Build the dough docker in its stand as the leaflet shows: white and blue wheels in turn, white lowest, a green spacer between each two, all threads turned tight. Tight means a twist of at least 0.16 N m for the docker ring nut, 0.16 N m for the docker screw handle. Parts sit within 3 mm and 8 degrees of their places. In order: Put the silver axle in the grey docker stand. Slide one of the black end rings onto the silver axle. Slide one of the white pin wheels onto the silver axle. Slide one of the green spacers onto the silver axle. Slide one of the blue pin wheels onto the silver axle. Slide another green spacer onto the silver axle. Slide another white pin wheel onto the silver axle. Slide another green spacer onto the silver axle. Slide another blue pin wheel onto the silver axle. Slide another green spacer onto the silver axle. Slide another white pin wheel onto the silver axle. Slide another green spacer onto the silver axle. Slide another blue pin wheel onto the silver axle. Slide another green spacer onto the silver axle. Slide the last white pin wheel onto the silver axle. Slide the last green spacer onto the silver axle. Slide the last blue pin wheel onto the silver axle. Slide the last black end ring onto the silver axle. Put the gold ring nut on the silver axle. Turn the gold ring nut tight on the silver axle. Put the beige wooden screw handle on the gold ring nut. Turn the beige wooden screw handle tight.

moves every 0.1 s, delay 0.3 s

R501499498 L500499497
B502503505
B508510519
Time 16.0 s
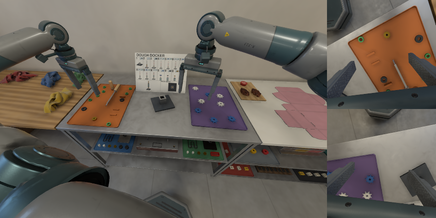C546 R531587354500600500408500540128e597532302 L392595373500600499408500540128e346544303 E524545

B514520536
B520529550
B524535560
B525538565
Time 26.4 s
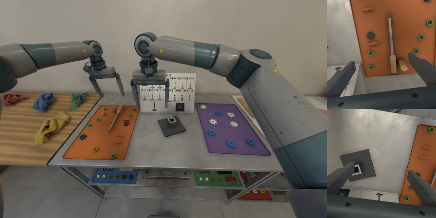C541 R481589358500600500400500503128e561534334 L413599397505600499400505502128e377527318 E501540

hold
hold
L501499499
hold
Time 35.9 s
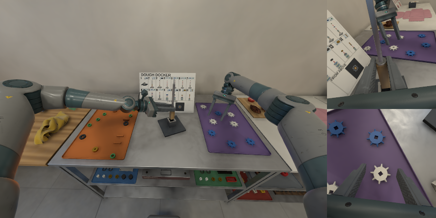C541 R582637386474591467421500561074e606568323 L510609379588534533535500406025e378553324 E501540

L498498498
hold
hold
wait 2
L500499499
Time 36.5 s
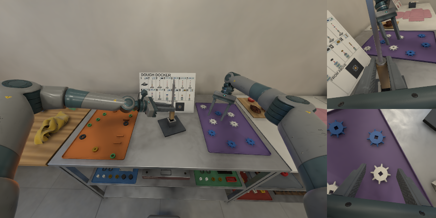C541 R582637386474591467421500561074e606568323 L509609379588534533535500406025e378553324 E501540

L500500499
L499502500
L499504500
L499505499
L500506499
L500506499
L500506499
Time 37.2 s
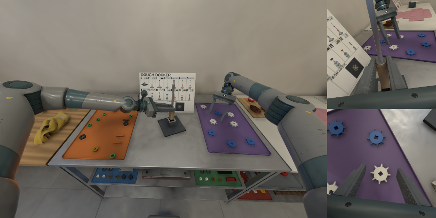C541 R582637386474591467421500561074e606568323 L509610379588534533535500406025e378555324 E501540

L500505498
L500505498
L500505498
L499506499
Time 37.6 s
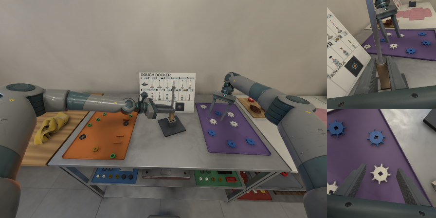C541 R582637386474591467421500561074e606568323 L509612379588534533535500406025e378557324 E501540

L499505499
L499505499
L499506498
L499506498
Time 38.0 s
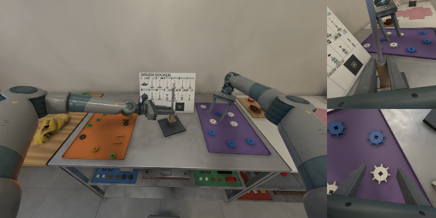C541 R582637386474591467421500561074e606568323 L509615379588534533535500406025e378560324 E501540

L499506498
L500505499
L500506499
L500505499
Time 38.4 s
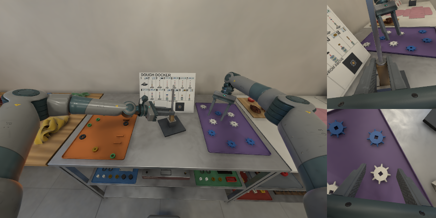C541 R582637386474591467421500561074e606568323 L509617379588534533535500406025e378563324 E501540

L499505499
L499505499
L499505498
L500506498
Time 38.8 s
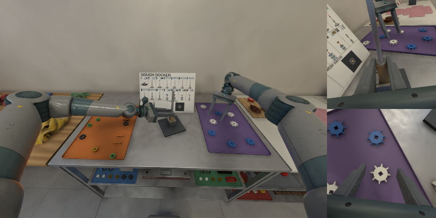C541 R582637386474591467421500561074e606568323 L509620379588534533535500406025e378564324 E501540

L500505498
L500505499
L499505499
L500506498
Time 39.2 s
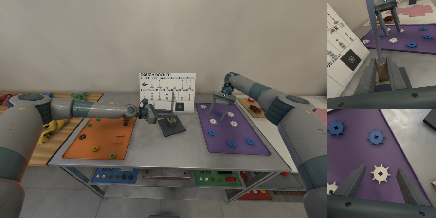C541 R582637386474591467421500561074e606568323 L509622379588534533535500406025e378567323 E501540

L500506498
L500505498
hold
L499503499
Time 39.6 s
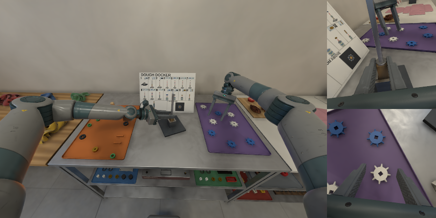C541 R582637386474591467421500561074e606568323 L509624379588534533535500406025e378569323 E501540

hold
hold
hold
L500499499500500500500
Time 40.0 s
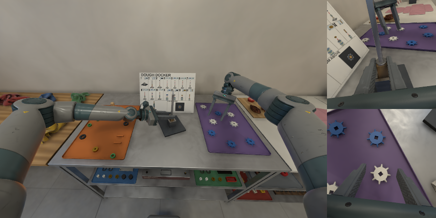C541 R582637386474591467421500561074e606568323 L509625379588534533535500406025e378570323 E501540

hold
hold
hold
hold
hold
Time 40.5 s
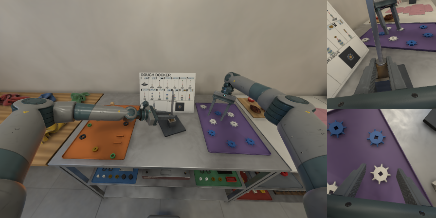C541 R582637386474591467421500561074e606568323 L509625379588534533535500406025e378570323 E501540

hold
hold
L500499499500500500528
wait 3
L498498498
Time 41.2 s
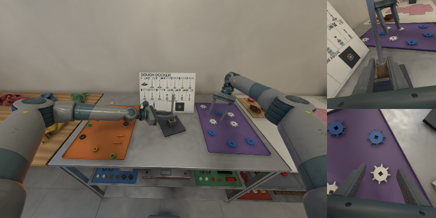C541 R582637386474591467421500561074e606568323 L509625379588534533535500406053e378570323 E501540

L493498496
L486495494500500501500
L475488491500503502500
L465481489499507504500
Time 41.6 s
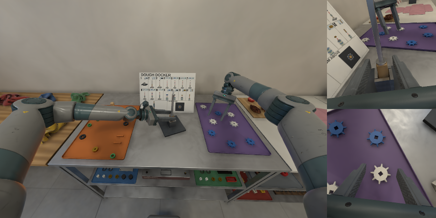C541 R582637386474591467421500561074e606568323 L509625379588534533535500406053e378570323 E501540

L454478490498514508500
L448480490498521512500e475495481
L443486493498528516500e489492492
L442493495499533518500e504488504
